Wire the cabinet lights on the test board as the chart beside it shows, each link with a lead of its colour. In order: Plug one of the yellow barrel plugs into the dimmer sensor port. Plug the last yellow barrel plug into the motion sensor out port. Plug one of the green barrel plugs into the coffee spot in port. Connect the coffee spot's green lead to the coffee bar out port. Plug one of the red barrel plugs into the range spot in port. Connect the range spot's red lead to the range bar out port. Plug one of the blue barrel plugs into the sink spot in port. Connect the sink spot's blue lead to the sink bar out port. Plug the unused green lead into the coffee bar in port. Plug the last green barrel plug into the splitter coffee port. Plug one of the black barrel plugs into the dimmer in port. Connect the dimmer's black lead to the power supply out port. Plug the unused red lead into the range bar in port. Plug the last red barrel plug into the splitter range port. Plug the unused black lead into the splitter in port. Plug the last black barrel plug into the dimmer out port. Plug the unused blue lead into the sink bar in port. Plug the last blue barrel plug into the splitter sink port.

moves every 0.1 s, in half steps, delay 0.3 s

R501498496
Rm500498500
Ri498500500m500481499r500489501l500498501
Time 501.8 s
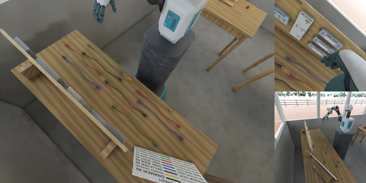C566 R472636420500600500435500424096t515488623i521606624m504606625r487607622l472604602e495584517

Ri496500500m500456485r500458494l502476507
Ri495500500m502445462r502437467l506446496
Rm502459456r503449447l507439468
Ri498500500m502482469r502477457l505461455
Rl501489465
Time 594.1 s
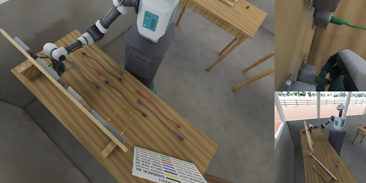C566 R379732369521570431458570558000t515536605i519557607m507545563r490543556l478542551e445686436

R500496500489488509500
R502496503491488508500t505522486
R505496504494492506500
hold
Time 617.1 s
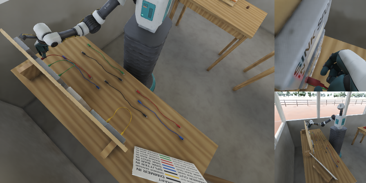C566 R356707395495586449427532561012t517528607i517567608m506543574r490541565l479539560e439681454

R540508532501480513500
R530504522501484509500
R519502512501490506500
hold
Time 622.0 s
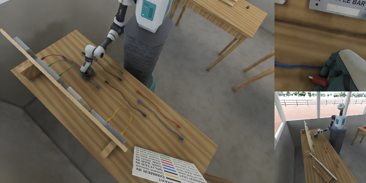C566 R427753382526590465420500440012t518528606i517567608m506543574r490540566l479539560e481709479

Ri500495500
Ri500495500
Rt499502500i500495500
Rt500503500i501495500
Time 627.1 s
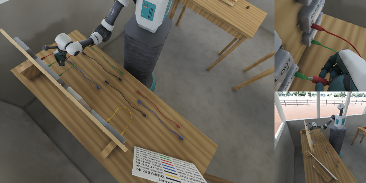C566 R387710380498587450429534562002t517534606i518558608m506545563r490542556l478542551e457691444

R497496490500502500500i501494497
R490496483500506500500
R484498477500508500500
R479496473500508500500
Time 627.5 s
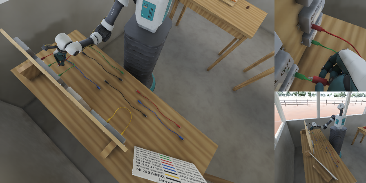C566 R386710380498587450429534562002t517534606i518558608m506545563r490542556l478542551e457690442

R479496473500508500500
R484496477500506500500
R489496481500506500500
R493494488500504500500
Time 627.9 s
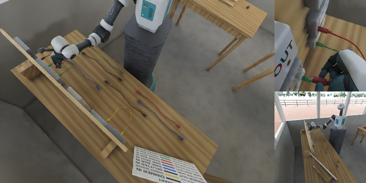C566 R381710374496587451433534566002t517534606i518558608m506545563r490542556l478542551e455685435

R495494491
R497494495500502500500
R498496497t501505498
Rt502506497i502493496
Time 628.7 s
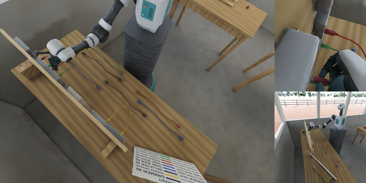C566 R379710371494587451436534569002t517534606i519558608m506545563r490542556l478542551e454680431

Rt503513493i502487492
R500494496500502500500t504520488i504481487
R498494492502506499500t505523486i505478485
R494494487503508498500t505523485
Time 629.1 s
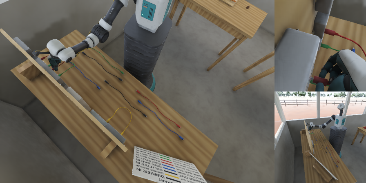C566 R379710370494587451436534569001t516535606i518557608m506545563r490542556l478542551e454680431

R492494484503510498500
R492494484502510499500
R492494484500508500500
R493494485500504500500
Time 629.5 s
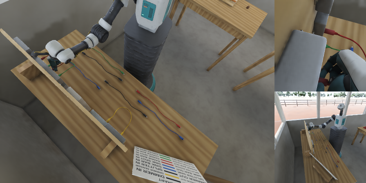C566 R378710369493588454441534573001t516535606i519557608m506545563r490542556l478542551e454676427

R493496485
hold
hold
R497496490497494502500
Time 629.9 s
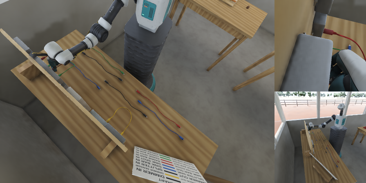C566 R377710369492589455444533576000t514536605i518557608m506545563r490542556l478542551e454674425

R500496496495488503500
R501496502497486502500
R503496505498486504500
R506496506498490504500
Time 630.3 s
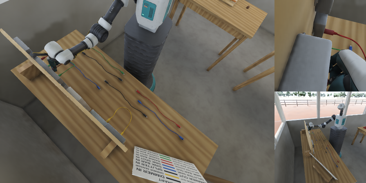C566 R377710369493588453440534573000t515535606i518557608m506545563r490542556l478542551e454677427

R506496506498494501500
Rt503522486i504480486r500501499
R505496504500498500500t502518489i504483489m500501499l500500499
Rt502516491i503485491
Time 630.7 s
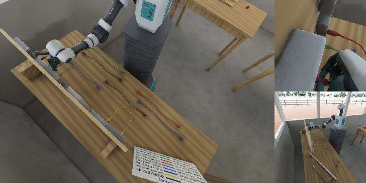C566 R378710369495587451435534568001t517535606i519557608m506545563r490542556l478542551e454680431

Rt502518489i503483489
Rt503521486i505480486l501500500
R503496501t503523484i505478484
R500496500t502518489i503483489
Rt501507497i502494497l499500500
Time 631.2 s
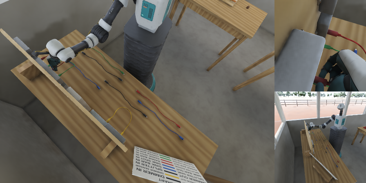C566 R378710370495587451434534567001t517535606i519557608m506546562r490543555l478542550e454680431

Rt500499500i500501500
Rt500497500i499503500
Rt500495500i499505500
Rt501491500i499509499m500499505r500498504l501500503
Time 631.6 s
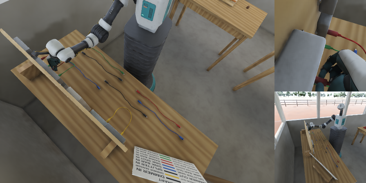C566 R378710370495587451434534567002t517534607i519558608m506546562r490543555l477542550e454680431

Rt501492500m500499506r500499503l501499503
Rt500498500i499504500m500498508r500498507l501498506
R505494501t500502500m500499507r500499503l502497504
R505490504l501499505
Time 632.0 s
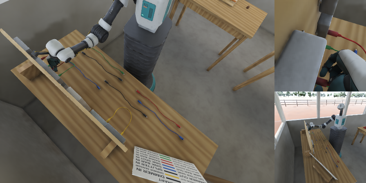C566 R377710370495587451434534567015t517525607i518566607m506545566r490542558l478542552e454680431

R504484507m500500503r500500502l501499503
R505474516m500500502
R507462524501496502500l500500502
R512452535501490506500r500500502
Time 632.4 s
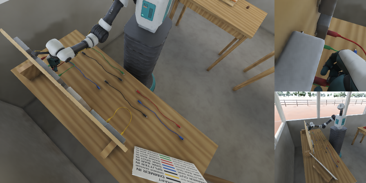C566 R378709370495587451434534567013t517527607i517567608m506543573r490541562l479539558e454680431

R514448546502484511500
R517446555502478515500r500500502
R522444559503472517500r500499501
R522450555502472515500r500499501
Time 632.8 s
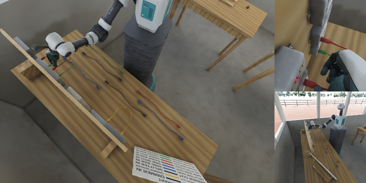C566 R379700377494587451428530563013t517527607i517567608m506543574r490541565l479539560e452684437

R519456547499476514500
R514468534500484512500
R510480520501490506500
R505490509
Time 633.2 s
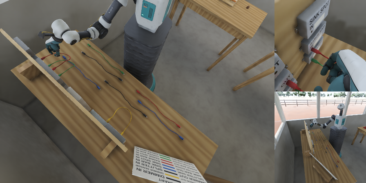C566 R383690389493587451414520548013t517527607i517567608m506543574r490540566l479539560e450690452

hold
hold
R508500498498496501500
R516506495499492503500
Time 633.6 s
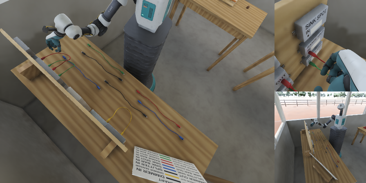C566 R384688392493587451412518544013t517527607i517567608m506543574r490540566l479539560e448690456

R529518490501484502500
R539528483501476502500
R548536478502470503500
R554540477503468505500
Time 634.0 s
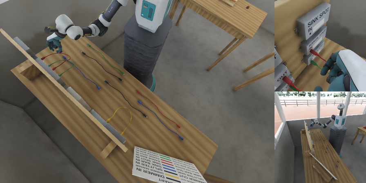C566 R387690390496587451409517538013t517527607i517567608m506543574r490540566l479539560e450692457

R555542476500466504500
R555542476500466504500
R555542476500466504500
R556542473500466504500
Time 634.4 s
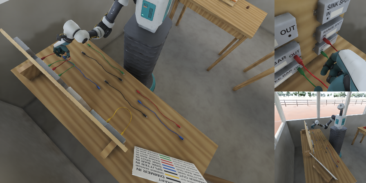C566 R398699385505588452402514516013t517527607i517567608m506543574r490540566l479539560e459698460

R554542474500464504500
R555544476500464504500
R555544476499466505500
R556544473499466505500
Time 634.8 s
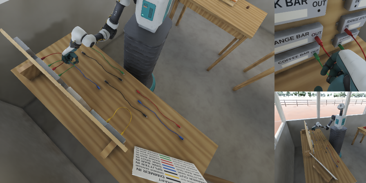C566 R410709380514588455401510490013t517527607i517567608m506543574r490540566l479539560e468703462

R556542473499466505500
R555542476498466504500
R555542476498466504500
R554544474498466504500
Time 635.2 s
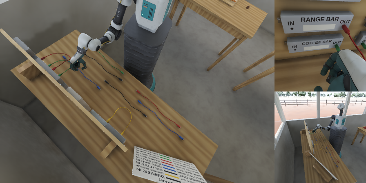C566 R422719374521589460407506464013t517527607i517567608m506543574r490540566l479539560e478707463

R556544473498464504500
R554540474498466504500
R551538476498470504500
R542532481498474504500
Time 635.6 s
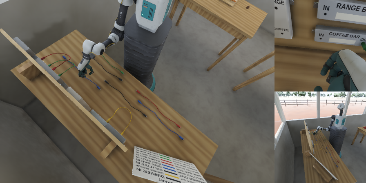C566 R433729369529589465419503441013t517527607i517567608m506543574r490540566l479539560e485708463

R531522486499480503500
R521512492498488501500
R510504497
hold
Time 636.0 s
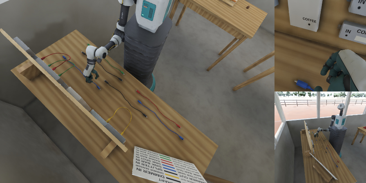C566 R443737365533590470432500427013t517527607i517567608m506543574r490540566l479539560e489709461

hold
hold
R504502495
R506508491501502502500
R511520484503506501500
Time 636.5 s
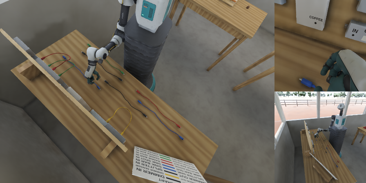C566 R444738364533589470434500425013t517527607i517567608m506543574r490540566l479539560e490709461

R514530477503510501500
R515536475501510502500
R514536477500508500500
R511534487500506500500
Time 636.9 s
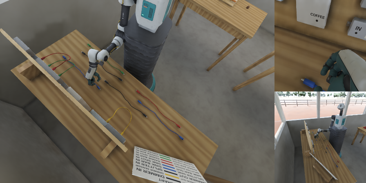C566 R445742361532590470431501428013t517527607i517567608m506543574r490540566l479539560e493708458

R506530494
R503524498
R503518498
R503512501
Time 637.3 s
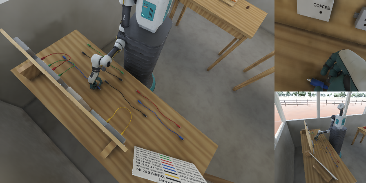C566 R447751358531590469428501431013t517527607i517567608m506543574r490540566l479539560e496708455

R503506501
hold
hold
Rt500505500i500495500
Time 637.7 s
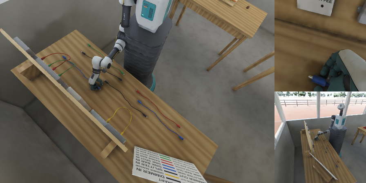C566 R447753357530590468428500431013t517527606i517567608m506543574r490540566l479539560e496708455

hold
Ri501495500
Ri501495500
R503502501i501495500
Rt499498500i500495500
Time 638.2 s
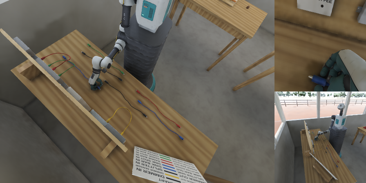C566 R447753357530590468428500431007t518531606i518563608m506543574r490540566l479539560e496708455

Rt500498500i499500500
Rt500502499i500498499m500500499r500500499l500500499
Rt501507497i501495497m500500497r500500497l501500497
Rt501509496i502493496
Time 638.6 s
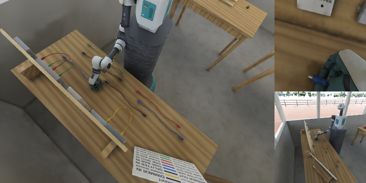C566 R447754357530590468428500431004t518531606i518558608m506543574r490540566l479539560e496708455

Rm500500497r500500497
Rt500508498i501492497m500500497r500500497l501500497
Rm500500497
Rm500500497r500500497
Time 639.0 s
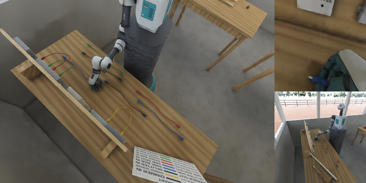C566 R447754357530590469428500431001t518534605i519558606m506543571r490540563l479539557e496708455

Rt501507497m500500497r500500497l500500498
R503496501
R503488501500502500500m500500497r499501498l500500498
R502470499497502499500t500506497i501493496m500500497l500501498
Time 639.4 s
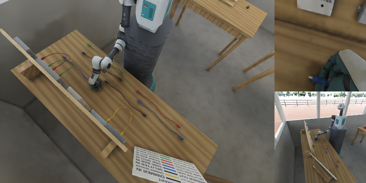C566 R447754357530590469428500431001t518534606i518557607m507544568r491540560l480539555e496708455

R502448499495500496500t500503499i501496498r499501499
R499430503495500496500t500502499m500501498r500501499l500501499
R498416504494502494500m500501499r500502499l500501499
R494408506493504492500m500501500
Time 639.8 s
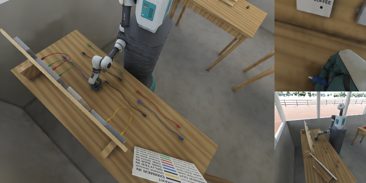C566 R447750357531589467427500432001t518534606i518558608m507544564r490540558l479540552e496708456

R486404508491508494500l500501500
R479402512490512492500
R477400516489516490500
R475400517489516490500
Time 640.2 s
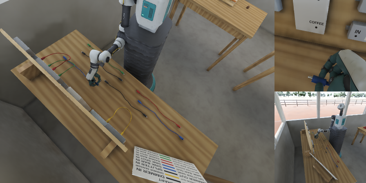C566 R446732358534586462425500433002t518534606i519558608m507545563r490542557l478541551e494708456

R474400518488518491500
R474402518489518493500
R474402518489518493500
R474400518487518494500
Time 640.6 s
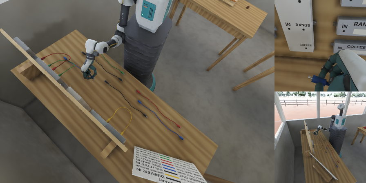C566 R440710361534580451418500443002t518534606i519558608m507545563r490542557l478542551e487707457

R475400517487518494500
R475402517487518494500
R475400517487518494500
R475400517487518494500
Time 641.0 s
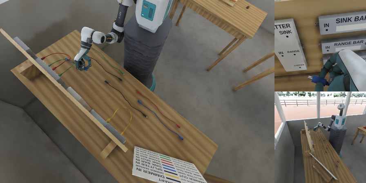C566 R434689365531573439411500455002t518534606i519558608m507545563r490542557l478542551e477705456

R474398518485518495500
R475402517486518497500
R476400519486518497500
R480406517486516497500
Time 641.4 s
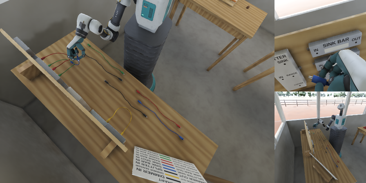C566 R428668369525565428405501468002t518534606i519558608m507545563r490542557l478542551e465700453

R481416514487514498500
R486434511490512499500
R492454507495508499500
R498474504497504499500
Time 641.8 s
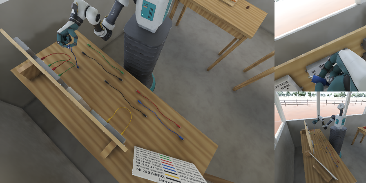C566 R422647372517557419402500480002t518534606i519558608m507545563r490542557l478542551e455692448

R503488501498502501500
hold
hold
hold
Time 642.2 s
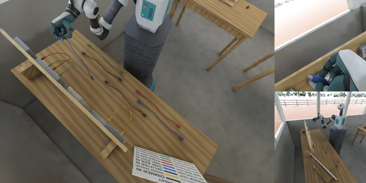C566 R419639373513553416401501485002t518534606i519558608m507545563r490542557l478542551e452689445

hold
hold
B499499500
R503496501 B496495500
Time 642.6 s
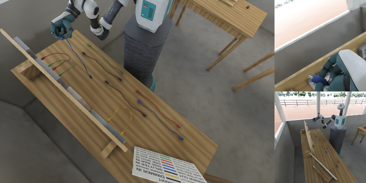C566 R419639373513553416401500485002t518534606i519558608m507545563r490542557l478542551e453689445

B491488500
B486480500
B481473501
B478470501
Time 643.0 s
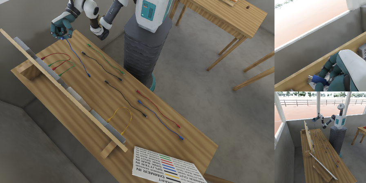C566 R419639374512554416401500485002t518534606i519558608m507545563r490542557l478542551e451689448

B478469500
B480472500
B483476501
B487483501
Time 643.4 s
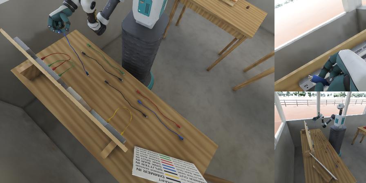C566 R411639388513553416401500485002t518534606i519558608m507545563r490542557l478542551e443689462

B493491500
hold
hold
hold
